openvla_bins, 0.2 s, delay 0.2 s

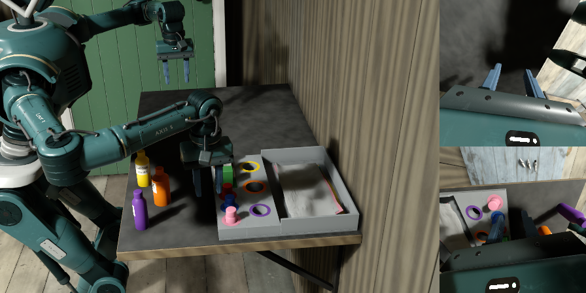R -26 97 1168, 3 87 49, -97 14 -19, 37. L -133 -210 1581, 3 87 50, -99 10 -11, 49. Base. Camera 1608, -3 -87 -50

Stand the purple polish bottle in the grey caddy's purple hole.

99 123 128 127 105 115 94 128 128 128 128 128 128 113 128 128 128
